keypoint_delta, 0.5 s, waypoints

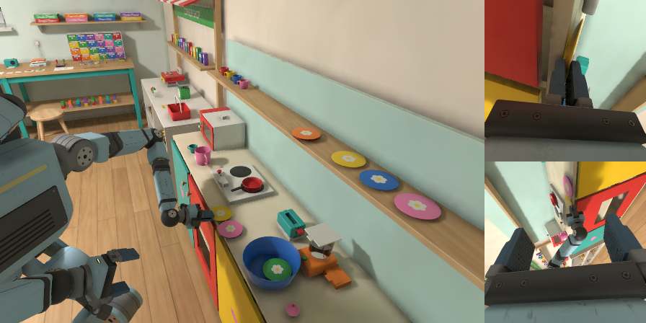R -301 660 557, 67 42 61, -31 91 -29, 94. L -132 862 1026, 90 24 37, 23 -97 9, 6. Camera 872, 0 50 87, 100 -1 0

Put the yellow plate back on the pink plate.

R500500500 L518447459499506499502494500
